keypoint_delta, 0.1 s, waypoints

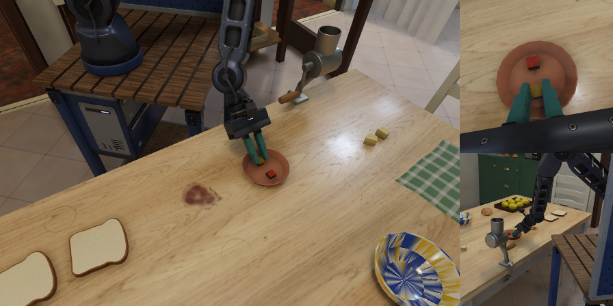R 89 575 501, 37 73 -57, -84 0 -54, 19. Camera 604, 1 75 67, 100 -2 0

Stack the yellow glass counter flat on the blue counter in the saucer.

R500500500517500511482500489
